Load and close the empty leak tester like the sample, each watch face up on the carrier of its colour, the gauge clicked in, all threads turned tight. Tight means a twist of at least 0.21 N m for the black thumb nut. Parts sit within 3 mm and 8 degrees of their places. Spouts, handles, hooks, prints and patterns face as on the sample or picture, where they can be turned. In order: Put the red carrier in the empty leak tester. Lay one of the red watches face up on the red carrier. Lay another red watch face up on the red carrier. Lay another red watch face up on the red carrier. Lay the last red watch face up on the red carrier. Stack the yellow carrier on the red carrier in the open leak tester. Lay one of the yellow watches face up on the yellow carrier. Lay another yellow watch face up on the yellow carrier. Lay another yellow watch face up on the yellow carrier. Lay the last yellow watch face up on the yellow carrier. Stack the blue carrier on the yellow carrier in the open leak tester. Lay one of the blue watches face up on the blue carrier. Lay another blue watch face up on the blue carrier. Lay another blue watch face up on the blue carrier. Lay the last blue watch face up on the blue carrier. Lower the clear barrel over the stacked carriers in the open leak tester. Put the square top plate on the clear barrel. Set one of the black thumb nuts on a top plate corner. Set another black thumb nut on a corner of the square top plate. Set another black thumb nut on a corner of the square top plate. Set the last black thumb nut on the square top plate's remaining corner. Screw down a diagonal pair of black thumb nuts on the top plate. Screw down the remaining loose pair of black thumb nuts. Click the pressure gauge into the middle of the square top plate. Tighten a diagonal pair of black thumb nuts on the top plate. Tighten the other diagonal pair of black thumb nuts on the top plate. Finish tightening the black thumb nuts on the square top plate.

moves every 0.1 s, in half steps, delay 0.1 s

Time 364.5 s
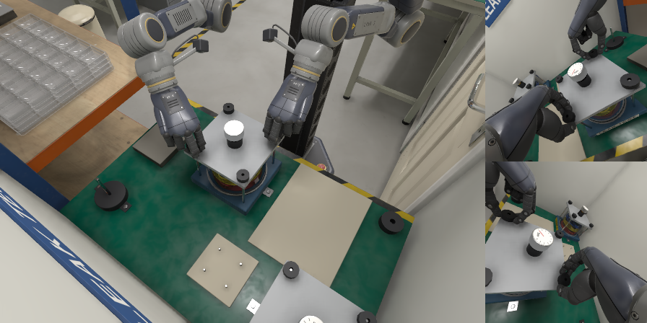C557 R470633348503600494539493408020t515527624i524561625m506564625r490540560l479540554e479610442 L518633356496600495559506580019t517471624i524436625m506438625r491459558l479460553e595609424

R499498502500588500500m500490496l500501498 L499498502499590502500
R499498502500590500500t502517495i498491497 L498498504499592502500t496480494i498512497r500499499l500499499
R498498504500592500500r499501499 L498498504499594502500
R498500504500596500500r499501499l500501499 L498498505500598500500t492481493i498513496r500498499
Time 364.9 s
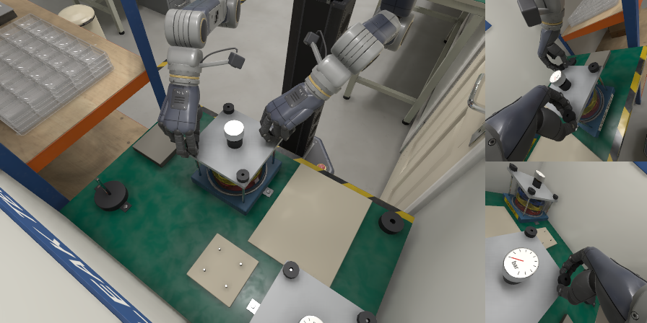C557 R470633347498600494474493404019t515528624i524561625m506564625r490541557l479541552e485612448 L518633356493600498596507527018t521470625i524435626m506438625r490458557l478459552e588611419

R498498504500598500500 L499498508500600500500t486481493
R498498505499582502500 L500498511500584500500t489481494i499512496m500506497
R497498507499544502500 L500496504497544501500
R497498507t506517495i498492498m499488495r500501499 L500496500497514501500i499506498m500511495
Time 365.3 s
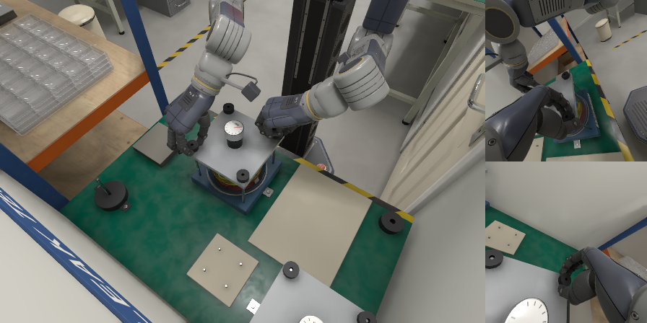C557 R470633347495600495420493440019t512528624i524560625m507565625r490542556l478542551e488610440 L517633357493600504592507461015t528468624i524438625m506438625r490457556l478458551e573614404

hold
hold
R497498507t504509498i499496498m499493497 L501496498t493492498i499504499m500507497
R499496508t500501500i500499500m500499500 Lt499499500i500501500m500501500
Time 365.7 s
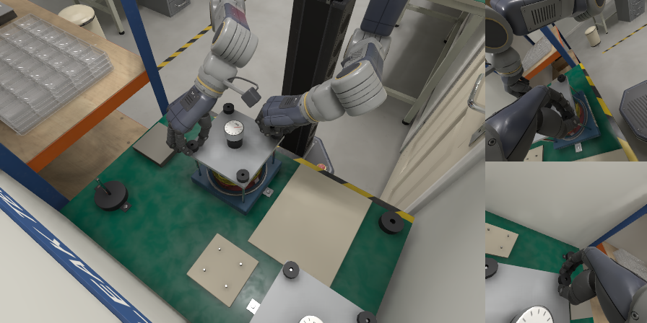C557 R470633347494600495417492445019t513528624i524560625m507565626r490543556l478542551e488610439 L517633357493600504589508455012t529465623i524438625m505438625r490457556l478458551e572614403

Rt499499500i500501500m500501500 L501494498t500502500i500499500m500499500
R498496505502494501500t499497500i500502500m500502500 L503494499498492499500t499503500i500498500m500497500
R498496505503456499500t499496499i499503499m500503499 L502496501498454499500t499504500i500497499m500496499
R498498505501416498500t500493500i500509499m500506499r500499502l500499501 L501498503499414497500t496509501i500494500m500493500r500501502l500501501
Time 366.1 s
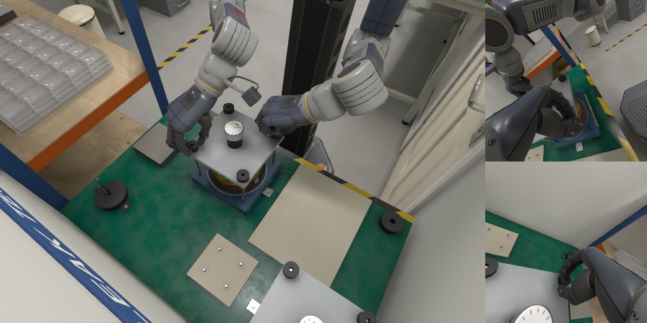C557 R470632347494600496418492444023t513527624i525563626m507567626r490543556l478542551e488610439 L517633356493600503590508457017t530467623i524435625m505435626r490457556l478458551e572614403

R498498505498398499500t501494501i499512500m500506500r500499504l500499504 L500498504500398500500t491512501i500491500m501492500r500502504l501502503
R498498504498398499500t502496501i499508500l501498506e468506532 L500500504500398500500t489509501r500503505l501502505
R497498501498404499500r500499506 L499500502498406499500t491505500i500497500r500501506l500500504
R496498498498410499500t502500500m499500500r500500504l500500503e460494491 L497500501497412501500t494502500l500500502
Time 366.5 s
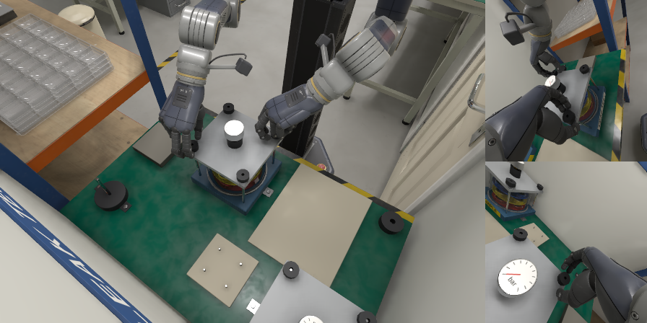C557 R470632348498600494472494404039t513520624i524574625m507574626r490542559l478540555e484612448 L518633356494600499597506525037t522478624i524426625m506427625r490459560l479460554e587612418

R498498499496428498500r500501503l500500502 L497500501499430502500r500500504l500500502e526486529
R499500502498464499500r500500502l500500502 L498500504499464502500
R501500503498490499500 Lt499500500l500500502
Lr500500501
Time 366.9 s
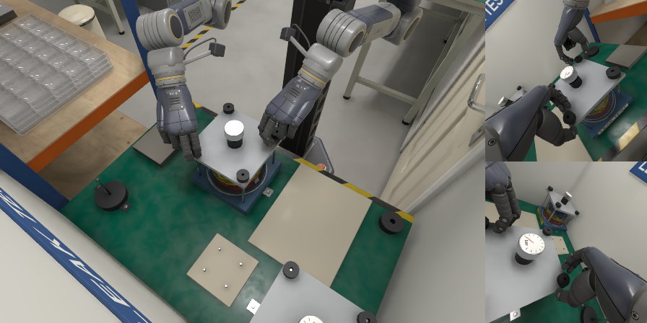C557 R469632348501600493521493402039t515520624i523574625m506574626r490542564l478540558e477611446 L517633356495600496574507567039t516480624i524426625m506426625r490460565l478460557e594609425

Rr500499501
L502502501l501500501
Rr500499501l501499501
Rr500500501 Ll500501501
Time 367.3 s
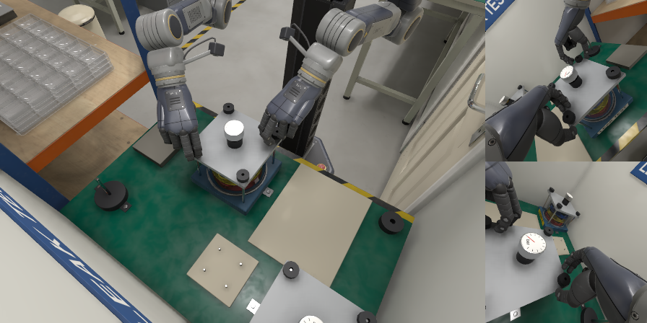C557 R470632348501600493521493403039t515520624i523574625m506574626r490540565l478540559e478611446 L518633356495600495574507567039t515480624i524426625m506426625r490460566l478460559e594608425

hold
L501498503
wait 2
Rt500503500i500498501m500496500 Lt500497500i500503500m500503500
Rt500505500i500496501m500494500 Lt500495500i500505500m500505500
Rt500505500i500495500m500494500
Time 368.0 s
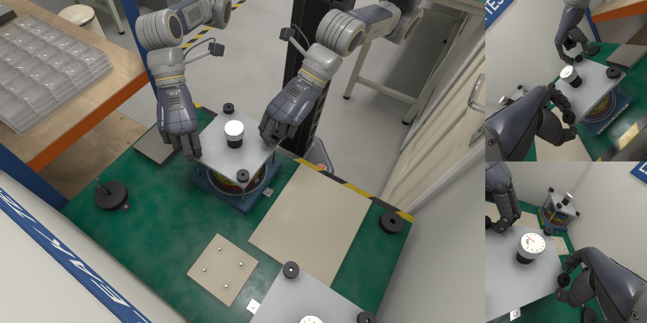C557 R470632348502600493521493403038t515520624i523574625m506573626r490540566l479539560e478611446 L517633356495600495574507567038t515480624i524427625m506427625r490460566l478461560e594608425

Rt500504500i500494500m500494500 Lt500496500i500505500m500505500
Rt500504500i500494500m500494500 Lt500496500i500505500m500505500
Rt500504500i500494500m500494500 Li500505500m500505500
Rt500504500i500494499m500499499 Lt500496500i500505500m500505500
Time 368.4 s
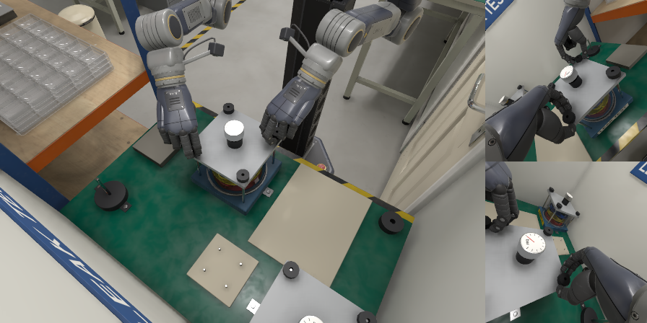C557 R470632348502600493521493403025t515526624i523567626m506565626r490540566l479539560e478611446 L517633356495600495574507567026t515474624i524433625m506434625r490460566l478461560e594608425

Rt500499500i500494500 Lt500501500i499500500m500505500
Rt501511497i499495498m500493497r500500499l500501499 Lt500495499i499503499m500502499
Rt502521494i498491497m500487496r500500497l500500497 L500500504t501482494i498509497m500507496r500500498l501499498
Rt502524492i498489496m500486495l501500497 Lt502476492i499512496m500510495r500500497
Rr500500497l501500497 Ll501499497
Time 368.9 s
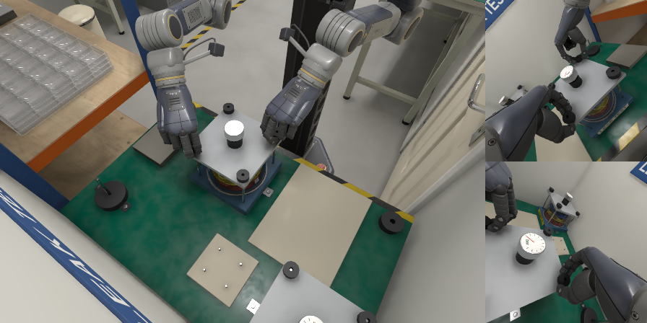C557 R470633348502600493521493403020t516528624i523563625m506564625r490540565l479539559e478611446 L517633356495600495574507567021t515472624i523436625m506437625r490460566l479461559e594608425

R499500502500504500500r500500497l501501497 L499498502500504500500m500511496r500500497
R499500502500532500500r500500497 L499500502500532500500r500500497l500500498
R502498501500564500500r500500497l500500498e532510516 L499500502500566500500t503478493r500500497l500500498
R502500501500586500500r500500497l500500498e547508508 L499500502500586500500t502476492i497512496m499511495r500500497l500500498
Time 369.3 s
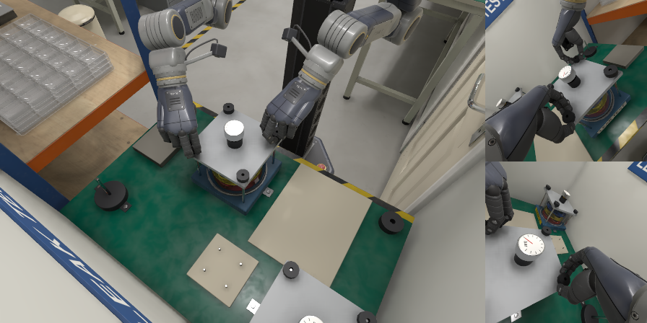C557 R470633348501600493511493401019t515528624i524562625m507564626r490540561l479540555e479611447 L518633356495600496580507560019t516471624i525436625m506437625r490460562l479460556e594609424

R499500502500598500500t503524492i498489496m498485494l500500498e552502492 L498498504500598500500t499473490i497514495m499512494l500499498
R498500504500604500500t506527490i498489496m498484493r500501498l500501498 L498498505500606500500t496471489i497517495r500499497l500499498
R497500503500608500500t510530489i498488496m499482492 L497498507499608502500t492471488i498518494l500499498
R496498505499588502500t514531488i498488496m499480491r500501499l500501499e523484447 L498498510499590502500t486472488i498520493m501507496l500499498
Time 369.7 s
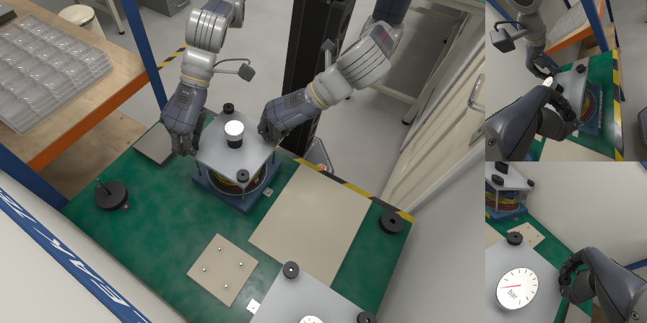C557 R470633347497600494445494417017t507530623i524560625m506565626r490540558l479540552e488612446 L518633355493600500600507495016t528469623i523434625m504442623r490459559l479459553e580613412

R497496507499546502500t517531488r499501499l500501499 L499496513500550500500t487472488m501509496r499499499
R496496509499516502500t521531487i497492496m498480490 Li498521493r499499499
Lt482473489i498522493m501505498l500500499
R496496509500502500500t522531487i497490496r500501499
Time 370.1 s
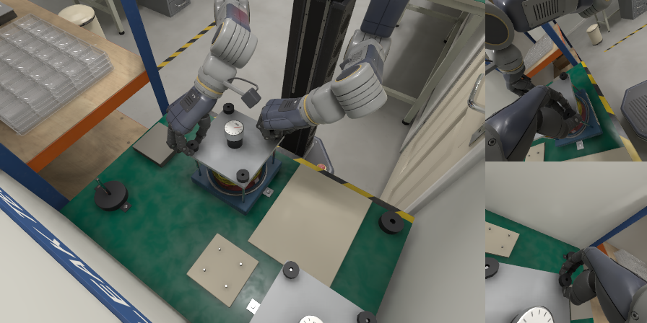C557 R470633347494600496417493444016t504530623i524558624m505564626r490541557l478541551e491610439 L517633355493600503590508457008t536465622i523435625m504448621r490458557l478458551e572614402

Rt512517496i498493498m500489496 Lt493486496i499512497m501503499
Rt495502499i500496499m500499500r500499500 L502496514t500499499i500501499m500501499l500500501
R499494502t493499499i500498499m500502500r500499501 L502494514t501502500i500499499m500499499
R500494504t495498499i499500499m500503500 L504494515t500503500i500497499m500497499
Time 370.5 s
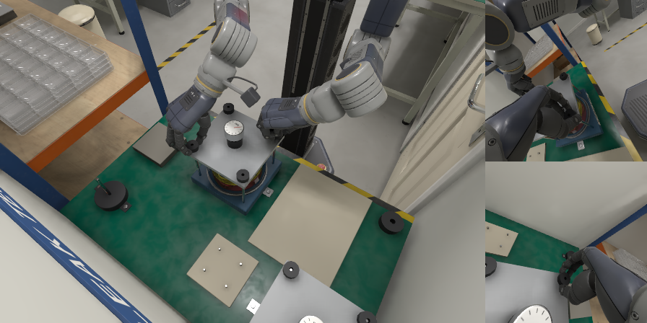C557 R470633347494600496417493445019t509529624i525562625m505564626r490542556l478541551e491610439 L517633355493600502590508456009t536465622i523434626m504448623r490458556l478458551e572614402

R499494506500480500500t497498499i499502500m500504500 L504494515501482498500t500503500i500497500m500496500
R501496507500438500500t501494500i500507500m500507500r500500502l500499501 L503496517501440498500t495508501i500494500m500489500r500500502l501500501
R501498507500406500500t506492501i500512500m501507499r500500504l500499504 L503498512501406498500t488512502i500493500m501483501l501501503
R500498504498398499500t508494501i499510500r500499503l500499503e471510535 L503498508500396500500t486510502i501496500m502482501r500501506l501502505
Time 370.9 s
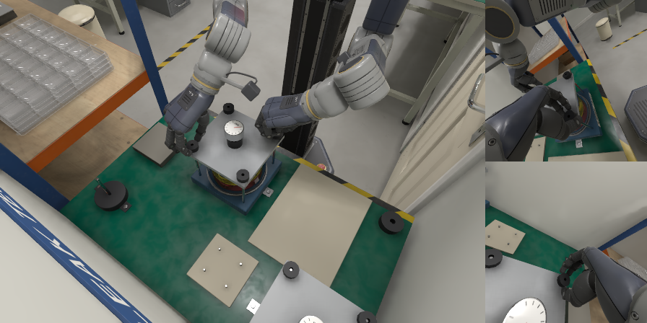C557 R470632347495600496430494429026t505525623i525564625m505569626r490541557l478541551e490611443 L517633356493600502596507474020t535470622i523430626m504440623r490458557l478458552e576614407

R498498499498400499500t507498501r500499506l501499505e458502516 L501500503500398500500t487506502i501499500m503488502r500501504
R497498497498406499500t504500501i499501501m501501500l500500503 L499500497500406500500t491502501m502498501l500500503
R496500498498414499500t503500501r500500504l500500503e462492483 L497498497497414501500r500500502l500500502
R500500500498442499500 L497498501497442503500t497500500r500500502
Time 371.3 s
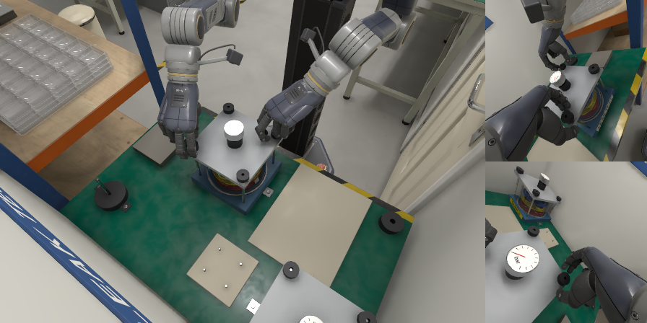C557 R470632348499600494496494400039t513520624i524574625m506574625r490540564l478540557e483612447 L518633357495600498588506546040t518480625i524426625m507423625r490459562l478460557e592610422

R499500502t501500500r500500501 L500500504r500500502
R503502503l501500501 Lr500500502l501500501
L503500503500500500500
Lr500501501l500501501
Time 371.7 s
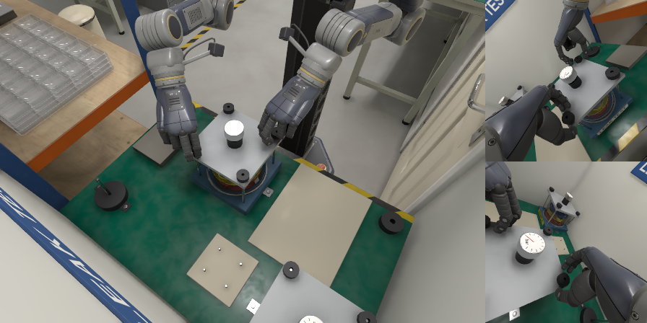C557 R469632348501600493521493403039t515520625i524574626m506574625r490540566l478540558e479611445 L517633356494600495574508567039t516480625i524426625m507425625r490459565l478460558e595609424

Rl500499501 Lr500501501l500501501
hold
hold
Rt500505500i500494500m500495500 Lt499494500i500505500m500504501
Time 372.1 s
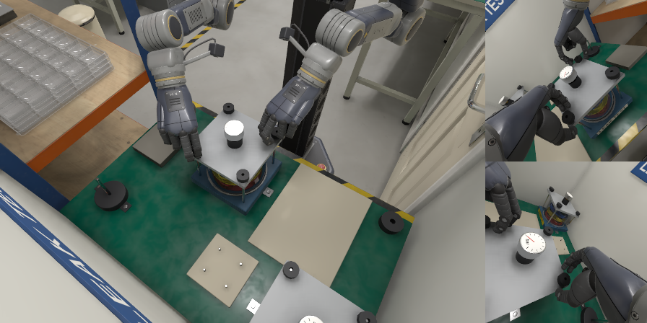C557 R469633348501600493521493402039t515520624i524574626m506574625r490540566l479539559e479611445 L517633356494600495574507567039t516480625i524426625m507425625r490460566l478461560e595609424

hold
Rt500505500i500494500m500495500 Lt500494500i500505500m500505500
Rt500505500i500494500m500495500 Lt500495500i500505500m500506500
Rt500504500i500494500m500495500 Lt500495500i500505500m500506500
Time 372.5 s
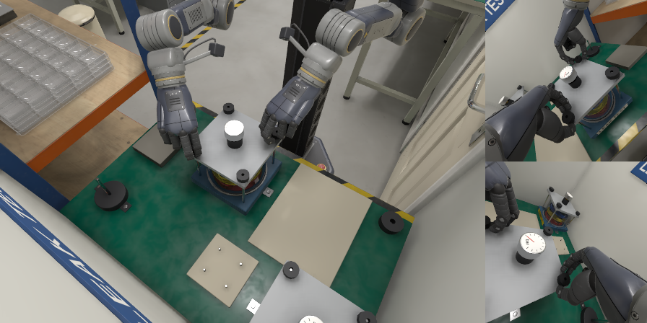C557 R470633348501600493521493402028t515525624i524567626m506569625r490540566l479539560e479611445 L517633357494600495574507567028t515474625i524431625m507430626r490460566l478461560e595609424

Rt500502500i500494500m500495500 Lt500500499i500505500m500506500
Rt500499500i500498500m500495500 Li500505500m500503500
Rt500505499i500496499m500498499 Lt501489497i499504499m499505498r500500499l501500499
Rt502519495i499491497m500494497r500501498l500501498 Lt502476493i498509497m499510496r500500497l501500497
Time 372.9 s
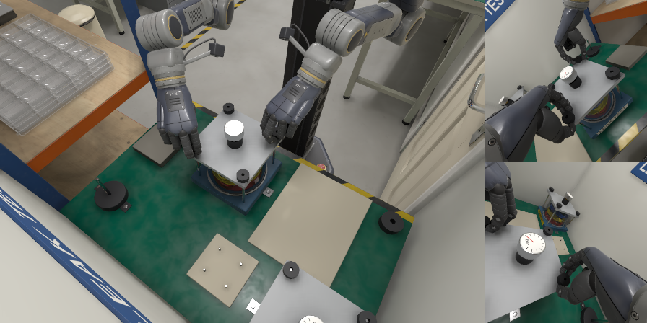C557 R470633347501600493521493402023t515525625i524563626m506564626r490540566l479539560e479611445 L517633356494600495574507567023t515474624i524436626m507435626r490460566l478461560e595609424

Rt503530489i498486494m499489494r500500497l501500497 Lt504466487i498514494m499514493
R501498503500512500500t504533487i497484494m499486494r500500497l501501497 L502500501500512500500t504467487m499515493r500500497l501500497
R502498501500546500500t504532487i497483493m499485493r500500497l501501498 L500500500501546498500i498515495r500500497l501499497
R500498500500574500500r500500497l500500498e537508516 L500500500498574499500t502472490i498512496m500513494
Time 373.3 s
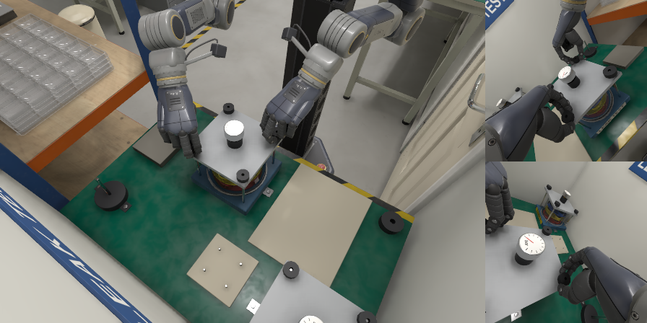C557 R470633348501600494513494401018t513529624i524562625m506564625r490540563l479540556e480611446 L517633357495600496579507561019t515470624i524437625m505436625r490460562l479461556e595609424

R500498500500590500500t508531487i496484494r500500497l500500498e549504504 L500500500499590502500t502470488i497514495m501514494r500500497l500500498
R496498500499598502500i496486495m500483492r500500497l500500498e544500489 L499498502500598500500t499469487i497516494l500500498
R493498501499604502500 L496498505500604500500t494471488i498518494r500499497l500500498
R489498504500606500500t514531488i498489496m499480492r500501498l500501498 L496498509500606500500t488472488i498520493l500499498
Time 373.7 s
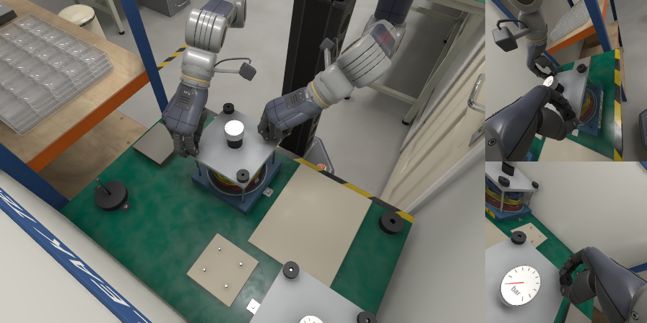C557 R471633347497600495449494414017t506530623i524558624m507566625r490540559l479540554e488612447 L518633355493600500600507498015t528467623i523434625m505440624r490460559l479460553e584613415

R490496507499578502500t518531488r500501498l500501498 L500498511500578500500t483472488m500509496
R489496510501536503500i498493497m497479491l500501498 L502496505499534502500t481473488i498516494m500511495r500499499l500499499
Rt507530487i498492497m496476489r499501499 L502496501497508501500t480475488i499513495m500513494l500499499
R489498515502504501500t496521490i498490496m497480492l500501499 Lt481477489m500515492r500499499
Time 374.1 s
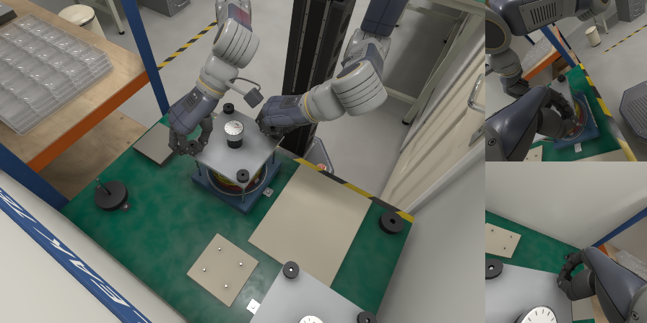C557 R471632346494600495417492444000t524547618i523553623m508565626r490541557l478541552e492610439 L518633357493600504589508455010t527463623i523439624m505437625r490459557l478459552e572614403

Rt495512494r500501499
Rt494513494i497488495m501482492r500502499
R500498504500500500500i497487495m498481492 L500498504500500500500t481477489i498510497m501516493r499499499l500499500
Rt494514493
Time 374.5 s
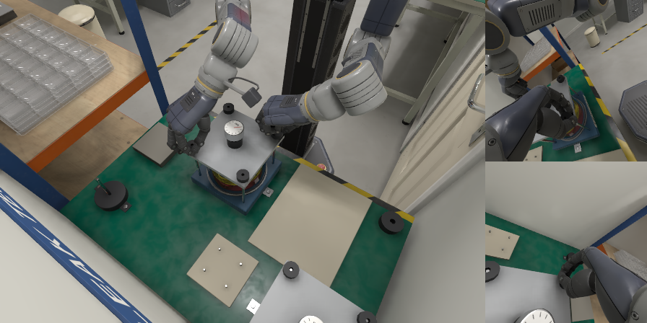C557 R470632346494600494417492445000t525548618i523555625m507563626r490543556l478542551e492610439 L518633357493600504589508455009t525463623i524441624m504436625r490458556l478459551e572614403

Rt495515493i497485494m498481492 Li498506498m501518492
Ri496484493m499481491 Lt486478489i499499500r500499500
Rt495515493
Ri496484493 Lt491483492m499515493
Rt494507497i497490496m501486493r500499502l500499501 Lt495493498i500501500m500506498
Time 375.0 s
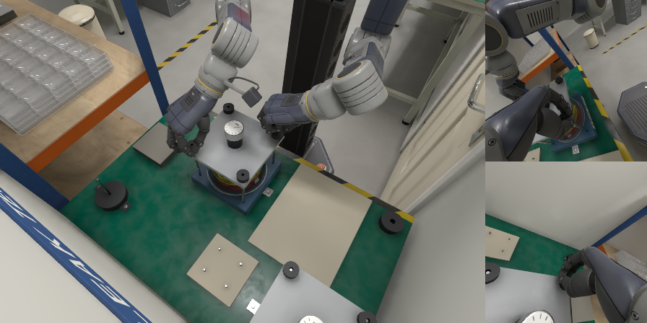C557 R470632345494600493417491445000t524549619i524556625m504562627r490543556l478542551e492609438 L519633359493600506588508454006t519463623i522446622m507436625r490457556l478458551e572614403

Rt492487503i500506500m501499497r500496504l501499503 Lt500501500m500499500r500501500
Rt491472505i502517501m502510499r500498508l501498507 Lt499502500i500499500m500498500
Rt491470505i501518501m501512499r500499505l500499504 Lt498502500i500497500m500497500
Rt489468504i499512500m501511500r500500503 Lt497503500i500496500m500496500
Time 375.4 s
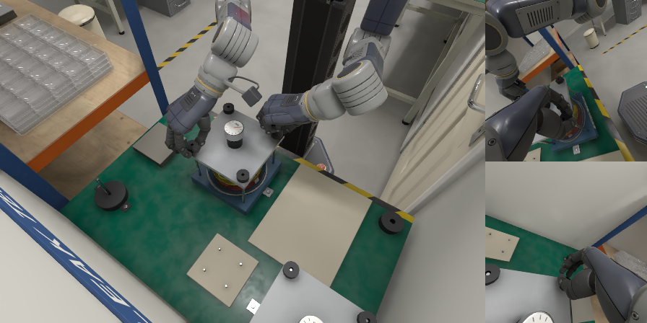C557 R470631345494600493417491445015t522537621i525567626m505568625r490540562l479540556e492609438 L518633358493600505588509454010t522465623i523445623m507434626r490458556l478458551e572614403

Rm501504500r500500502l500500502 Lt495514501i501485502m499491500r500501504l500500502
Rt499497500r500500502 Lt493517501i501481503m499494500l501502505
Rt501503500m500499500r500500502 Lt491516500i501486502r500503504l501504504
Rt502505501 Lt496506500i500495501r500501505l501502504
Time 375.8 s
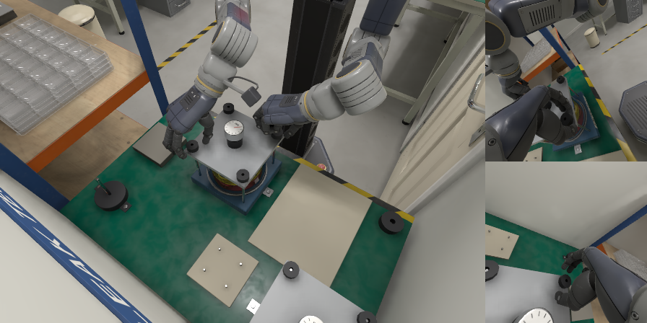C557 R470632346494600494417492445044t514515624i524574626m507575625r490540565l478540558e492609438 L517633358493600505589508454037t517479624i524428625m506426626r490459560l478459555e572614403

R501496503i500499500r500500501l501499501 Lt500499500l500500503
R499488508503502499500 Li500501500r500499503l500499503
R496478514503500499500t500501500 Lr500500502l500500502
R495478511502478501500 Lr500500502
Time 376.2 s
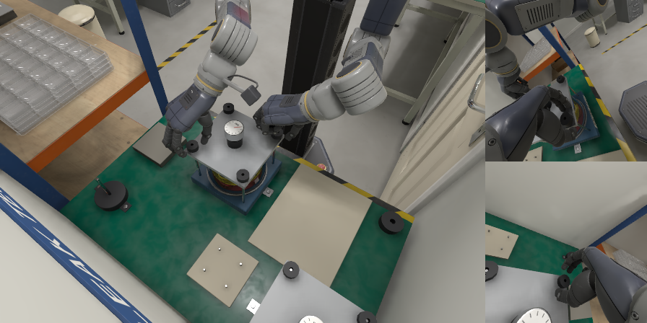C557 R470630347494600496417493445039t515519625i524574626m506574625r490540566l479539559e492609438 L518633358493600504589508455040t515481624i524426626m506426626r490460564l478460558e572614403

R497484507502452501500
R500492504500440500500 L498498499498500499500
R498494504498438499500 L498496495496498498500
R499496502500436500500 L498494495
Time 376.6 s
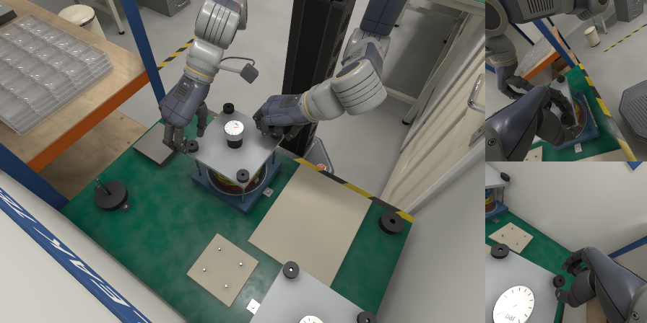C557 R469628348496600495441493420039t515520624i524574626m506574625r490540566l479539559e490611443 L517633357494600504589507455039t515481624i524426625m506426626r490460566l478461559e572614403

R499500502500436500500 L501496498500494500500
R499500502500436500500 L502498501500460500500
R499500502500436500500 L501500503500418500500
R501502503497436501500 L502498505500398500500
